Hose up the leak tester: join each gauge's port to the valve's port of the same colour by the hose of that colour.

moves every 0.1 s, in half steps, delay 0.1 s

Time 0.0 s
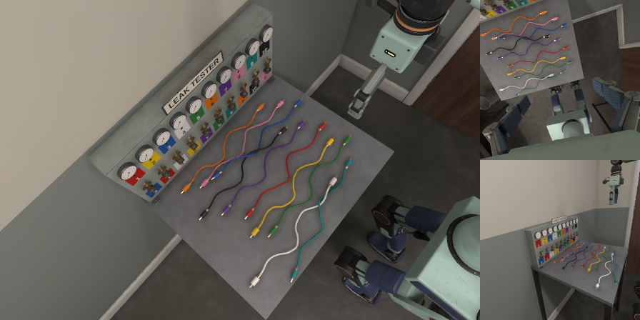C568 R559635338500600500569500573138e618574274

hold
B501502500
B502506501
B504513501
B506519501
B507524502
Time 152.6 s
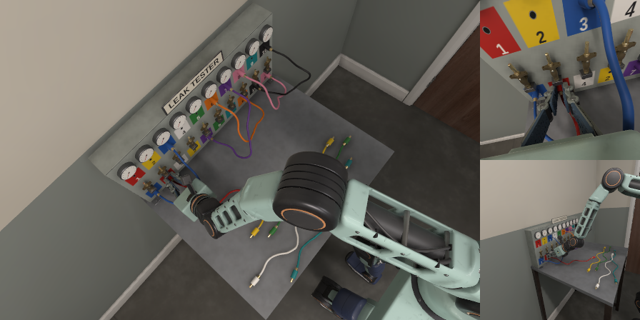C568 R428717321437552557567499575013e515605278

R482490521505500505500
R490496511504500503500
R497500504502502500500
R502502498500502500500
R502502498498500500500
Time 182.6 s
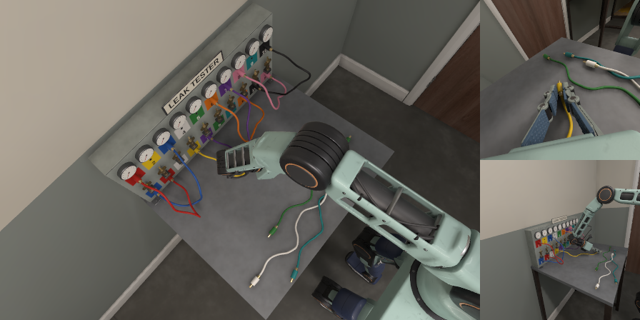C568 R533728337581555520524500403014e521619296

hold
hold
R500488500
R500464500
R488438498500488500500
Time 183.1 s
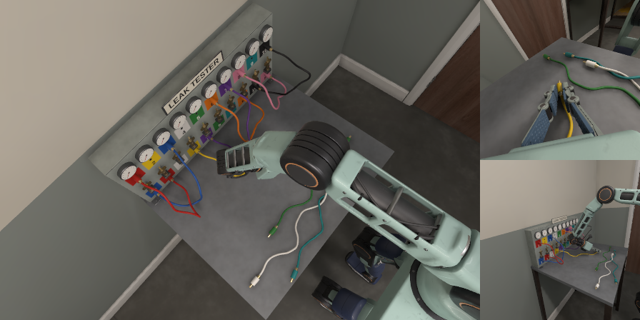C568 R533727337581555520524500403013e522618296

R473418493500470500500
R454416486500456498500
R444428481500450498500
R439442478500448498500
R433446475500446500500
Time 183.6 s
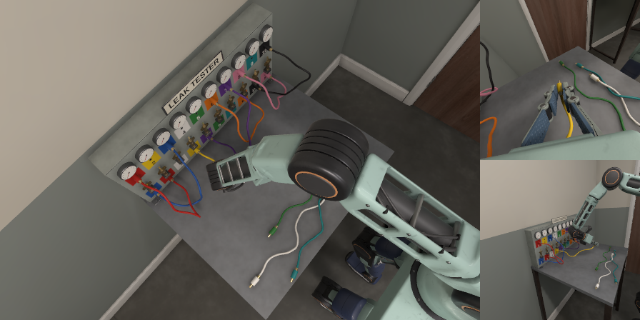C568 R524708335572555542551500414013e523599286

R430452472500446500500
R427454474500446500500
R428456472500446500500
R426456469500446500500
R426458471500446500500
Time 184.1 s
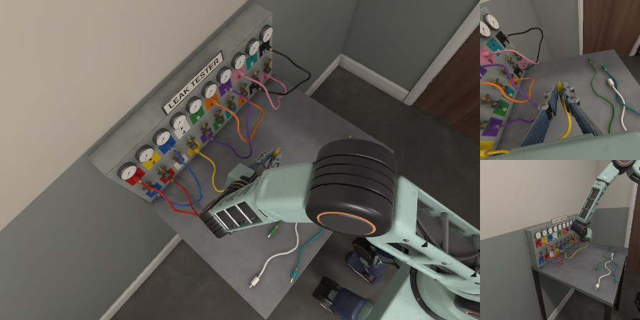C568 R505695327542555572587499450013e525584271

R424460471500446500500
R422460469500446502500
R424462469500446500500
R422464471498446500500
R420466470498446500500
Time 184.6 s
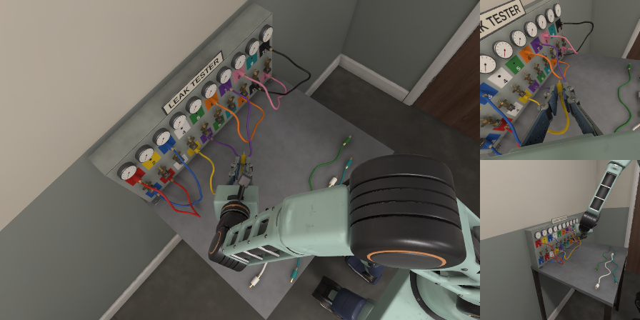C568 R484684319501556583600499499013e533573262

R420468470500446500500
R424472471500448502500
R424474471500448502500
R422476471500448500500
R417482474500448500500
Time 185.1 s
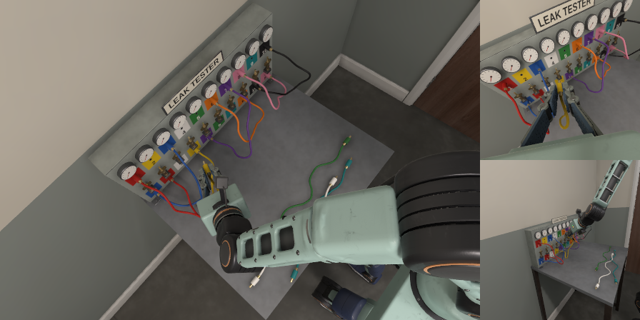C568 R463676311462556573588499547013e541566260

R407490484498448500500
R414508506498460500500
R428526530500480502500
R440536543500492502500
R450534544
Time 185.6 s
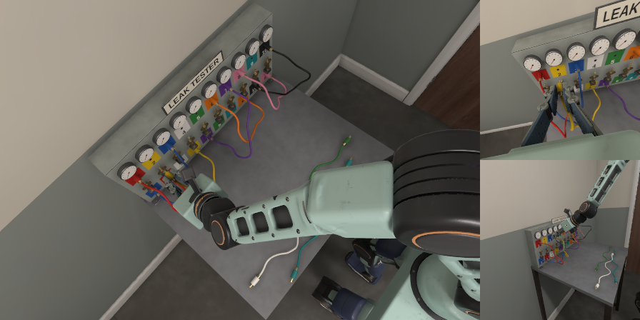C568 R440676310438557554565498576013e539569266

R463524538
R473514528
R485506518
R494502509
hold
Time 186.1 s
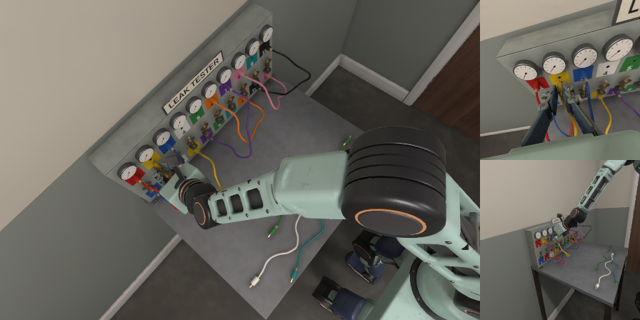C568 R431682318437557553564499577013e533576271

hold
hold
R495498503
R493498505500502502500
R493500507
R492500509
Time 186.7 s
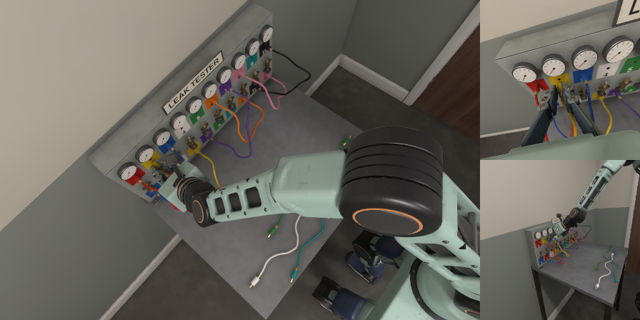C568 R430682319437556554565499576013e532577271

R490498512502500502500
R489498514
R492496513
hold
R494496511504500503500
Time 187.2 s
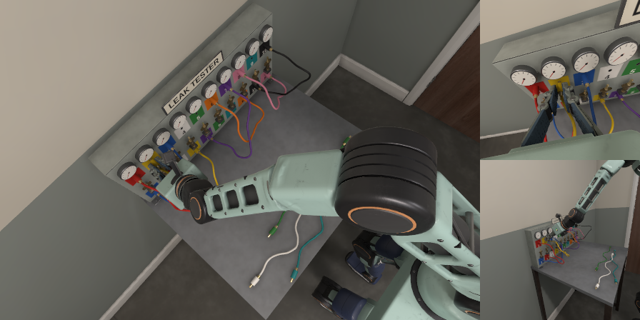C568 R429682321437556553564500576013e531578272

hold
hold
R489496514504504503500
R482494521503506505500
R477494529
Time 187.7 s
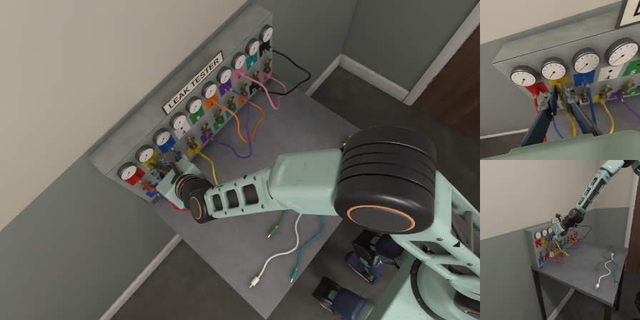C568 R429682321437556554564499576013e531578272

R474492536505502505500
R473490540507502507500
R473490538509502508500
R476490536
hold
